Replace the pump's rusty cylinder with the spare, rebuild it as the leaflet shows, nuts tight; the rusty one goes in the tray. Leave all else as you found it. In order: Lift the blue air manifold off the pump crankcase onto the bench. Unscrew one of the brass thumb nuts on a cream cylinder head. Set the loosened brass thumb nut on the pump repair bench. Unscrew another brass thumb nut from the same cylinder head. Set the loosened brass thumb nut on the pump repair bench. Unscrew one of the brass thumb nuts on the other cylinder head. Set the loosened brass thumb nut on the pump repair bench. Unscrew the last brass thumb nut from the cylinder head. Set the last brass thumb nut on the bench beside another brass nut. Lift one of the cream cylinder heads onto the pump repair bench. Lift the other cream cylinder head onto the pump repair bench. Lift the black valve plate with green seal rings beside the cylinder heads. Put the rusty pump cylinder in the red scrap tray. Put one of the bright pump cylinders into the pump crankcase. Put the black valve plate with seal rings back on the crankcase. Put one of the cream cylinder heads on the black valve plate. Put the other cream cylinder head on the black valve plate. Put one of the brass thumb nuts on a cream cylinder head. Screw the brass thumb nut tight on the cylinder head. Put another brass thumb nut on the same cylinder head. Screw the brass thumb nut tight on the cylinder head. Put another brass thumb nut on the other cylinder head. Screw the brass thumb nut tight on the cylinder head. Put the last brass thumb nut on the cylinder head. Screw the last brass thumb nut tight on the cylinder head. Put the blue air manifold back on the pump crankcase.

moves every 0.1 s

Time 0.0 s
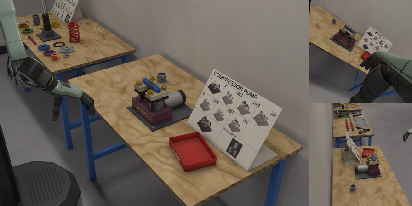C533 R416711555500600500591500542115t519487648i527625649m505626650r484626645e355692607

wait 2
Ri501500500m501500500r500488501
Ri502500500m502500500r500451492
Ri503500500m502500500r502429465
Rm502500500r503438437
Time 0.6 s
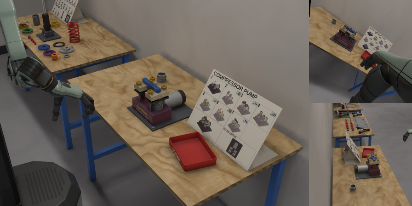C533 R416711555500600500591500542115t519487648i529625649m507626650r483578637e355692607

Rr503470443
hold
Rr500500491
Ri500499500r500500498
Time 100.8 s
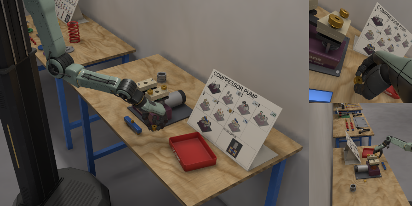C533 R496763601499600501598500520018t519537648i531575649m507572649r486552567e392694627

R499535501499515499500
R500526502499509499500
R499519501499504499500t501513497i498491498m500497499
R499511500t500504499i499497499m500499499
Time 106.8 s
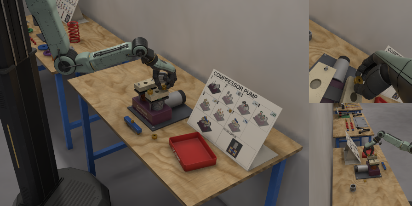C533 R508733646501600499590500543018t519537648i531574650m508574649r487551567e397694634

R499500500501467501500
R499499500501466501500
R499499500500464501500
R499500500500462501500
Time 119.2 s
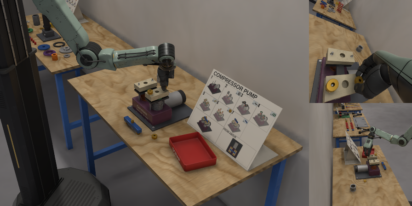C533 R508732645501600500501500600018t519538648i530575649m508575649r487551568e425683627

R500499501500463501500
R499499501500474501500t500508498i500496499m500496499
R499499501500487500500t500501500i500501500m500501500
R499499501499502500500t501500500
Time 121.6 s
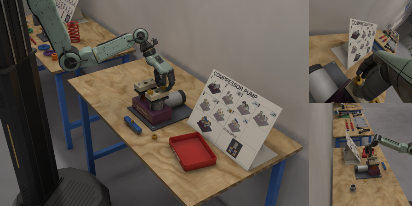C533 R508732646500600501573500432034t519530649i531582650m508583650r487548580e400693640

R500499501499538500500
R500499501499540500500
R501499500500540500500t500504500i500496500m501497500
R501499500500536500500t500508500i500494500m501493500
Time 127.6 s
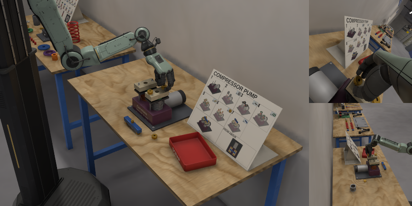C533 R508732646500600501565501424034t519529648i531582650m508583650r487548579e402692641

R501499500499540500500
R501499500499540500500t500502500i500497500m500497500
R501499500499537501500t500506500i500493500m500494500
R500499500500529501500t500509500i500490500m500491500
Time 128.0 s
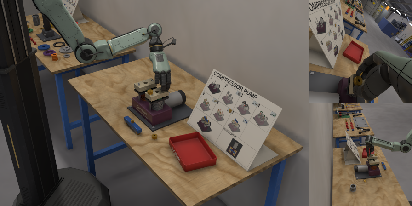C533 R508732646500600500514500401027t519533649i531578650m508579650r487548579e416687648

R500499499500516500500t500509500i500494500m500495500
R500499499499501500500t500499500i500498500m500495500
R500499499500484500500t501505499i499497499m500499499
R500500499500471500500t502512497i499494498m500496498r500500497
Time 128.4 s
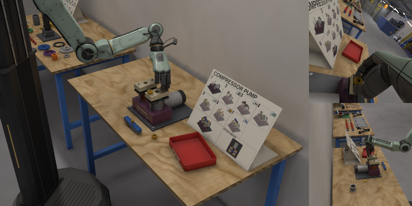C533 R508732646500600500522500403021t519534649i531575650m508574650r487548579e417686648

R500500499500464500500t502520494i498490497m500494497r500500496
R500499499500460500500m500494497
R500499499500461499500t502520494i498489497m500492497r500500497
R500499499500462499500t501519494r500500497
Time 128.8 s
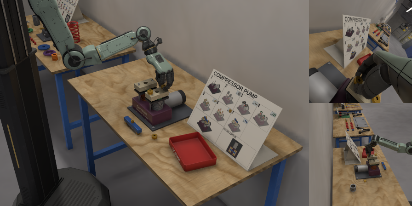C533 R508732646499600500572500431019t520536648i531575650m508573649r487549575e403692642

R500499499501464499500r500500497
R500499500501466499500r500501497
R500499500500468499500i498488496r500501497
R500499500500469499500
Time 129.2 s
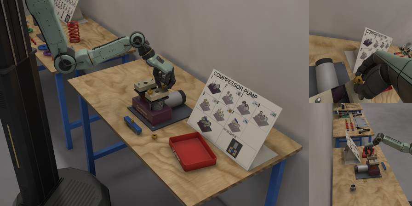C533 R508732646499600499597500475018t519537648i531575650m508573649r487549571e395694638

R500499500501469499500r500501497
R499499500501469500500
R499499500501469500500
R500499500501469500500r500502498
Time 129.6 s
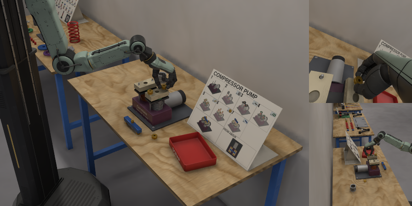C533 R508732646500600500597500522018t519537648i531575650m508573649r487550568e395694635

R499499500501468500500
R499499500500468500500
R499499500500467500500
R499499500501465501500
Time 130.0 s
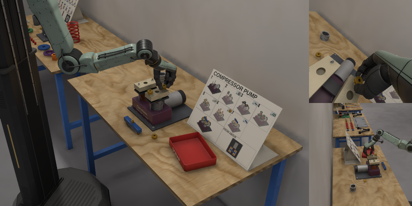C533 R508732646501600500575500567018t518537648i531575650m508574649r487552567e403692632

R499499500501463501500
R499499500500461501500
R499499500500459501500
R499499500500457501500
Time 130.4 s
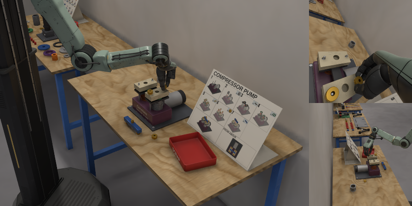C533 R508732646501600500523500597018t518537648i531574650m508574649r487552567e419686628

R499499500500457501500t504518495
R499499500500461501500
R498499500500470500500t503512497i499493498m500495498
R498499500500483500500t501503500i500499500m500499500
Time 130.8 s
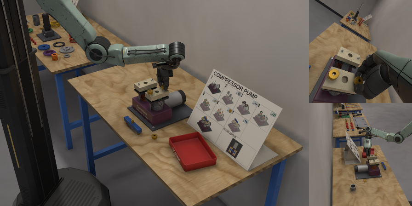C533 R508732646501600501471499596019t518536648i531574650m508574649r487552567e435677627

R498499499499493501500t499500500i500501500m500501500
Ri500501500m500501500
Rt501500500i500501500m500501500
Ri500502500m500501500
Rt501497500i500504500m500504500
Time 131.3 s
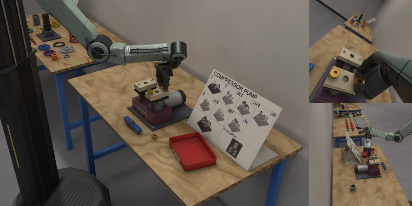C533 R508732646500600500467500595022t517534649i531575650m508576650r487552567e438675628

Rt502493500i500507500m500508500r500498505
R500500500m500508500r500497508
Rt502497500m500504500r500497509
Rr500499507
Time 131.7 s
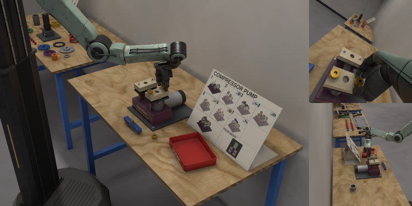C533 R508732646500600500468500595036t519528649i531582650m508584650r487549574e437675628

R501500500500504499500m500499500r500499505
R500500500500516499500t500501500m500499500
R500500500500529500500
R499500500500539500500r500500501
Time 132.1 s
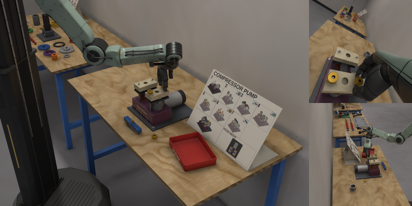C533 R508732646500600500491500600035t519529649i531582650m508583650r487548579e431680627

R499500500500543500500
R499500500501543499500
R500500500500542499500
R500500500500540499500
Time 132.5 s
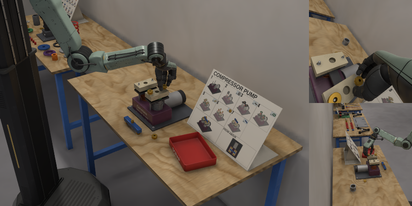C533 R508732646499600500553500585034t519529649i531582650m508583650r487548580e413689629

R500500500500538499500
R499501500500536499500
R500500500500534499500
R500500500500533500500
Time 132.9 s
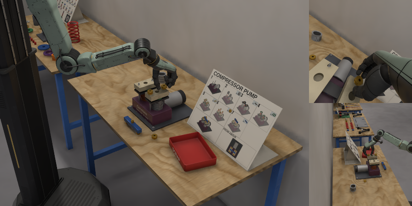C533 R508732646500600501590500544034t519529649i531582650m508583650r487548580e399693633

R500500501499532500500
R500501501499531499500
R500500500499530499500
R500500500499530500500
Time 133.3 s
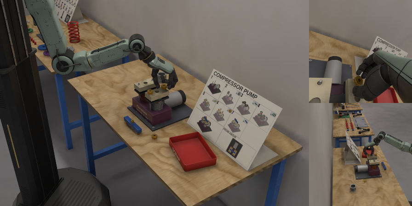C533 R508732646500600501600500498034t519529649i531582650m508583650r487548580e394694636

R500500500499531500500
R500500501499531500500
R500500501500532500500
R501500500500534500500
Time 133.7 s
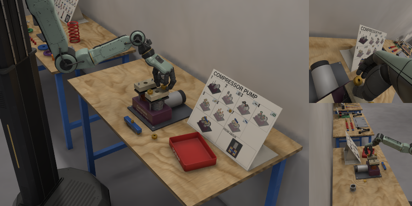C533 R508732646500600501588500452034t519529649i531582650m508583650r487548580e397694639

R501500500499536501500
R500500500499537501500
R500500501499539501500
R500500501499540501500t500503500i500496500m500497500
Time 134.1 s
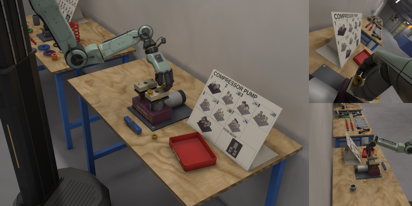C533 R508732646501600501547500412034t519529649i531582650m508583650r487548580e408690645

R501500501500537501500t500506500i500494500m500494500
R500500500500529501500t500509500i500494500m500491500
R500499499500517502500t500505500i500494500m500495500
R500499499500503502500t500499500i500494500m500495500
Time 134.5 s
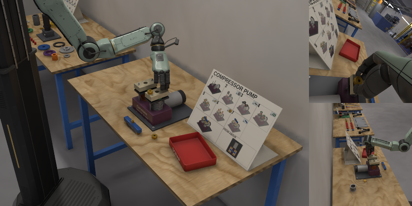C533 R508732646501600500506500400022t519534649i531576650m508575650r487548580e420685649

R500500499500486501500t501506498i500497499m500499499
R499500500500472500500t502514496i499495498m500496498r500500497
R499500500500463500500t502520494i498493497m500494497r500500496
R499500499500459500500t501520494i498492497m500493497
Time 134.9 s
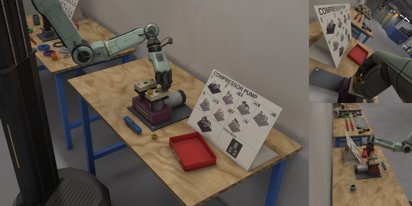C533 R508732646500600500541500409019t520536648i531575650m508574649r487548577e411689646

R499499499500460499500t500518495r500500496
R499499499500463499500t500518495i499490497
R500499499500464499500r500500497
R500499499500465499500r500501497
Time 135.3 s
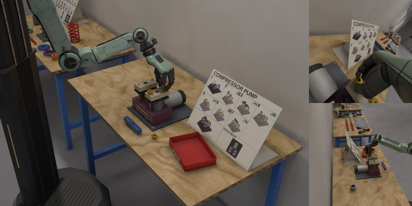C533 R508732646500600500584500446018t521537648i531574650m508573649r487548573e398693640

R500499499500467500500
R500499499501468500500r500501497
R500499499501469499500
R500499499501469499500t499517495m499493497r500501497
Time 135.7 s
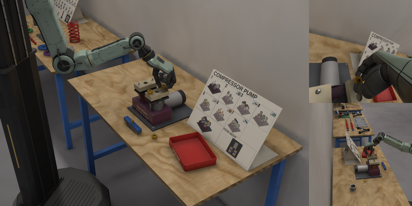C533 R508732646500600500600500492018t521537648i531575650m508574649r487550570e394694636

R500499500500469500500
R500499500500470500500
R500499499501469500500r500502499
R500499499501467500500
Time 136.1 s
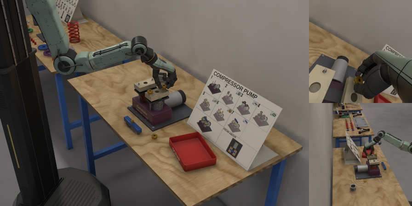C533 R508732646500600500593500537018t520538648i531575650m508574649r487551568e398694634

R500499500500466500500
R500499500500465500500
R500499500501463501500
R500499500501461501500
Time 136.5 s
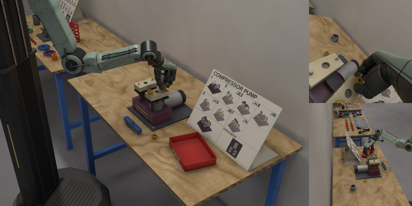C533 R508732646500600500560500580018t519538648i531574650m507574649r487552567e410690630

R500500499500459500500
R500500500500456501500
R500499500500456501500
R500499500500461501500
